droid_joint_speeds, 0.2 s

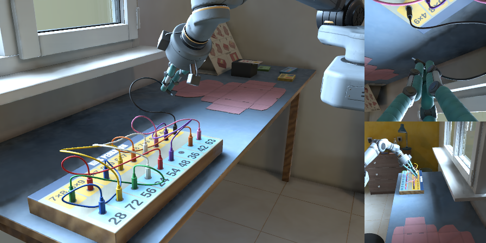R joints 47 -112 61 58 -72 89 57, 553 216 184, 59 -37 -71, 13 92 -37, 6. Torso joints 726. Camera 58 1030 430, 45 -82 -35, -88 -48 0

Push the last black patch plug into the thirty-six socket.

[-0.10, -0.35, 0.25, -0.57, -0.31, 0.76, 1.27, 1.00, 0.013]
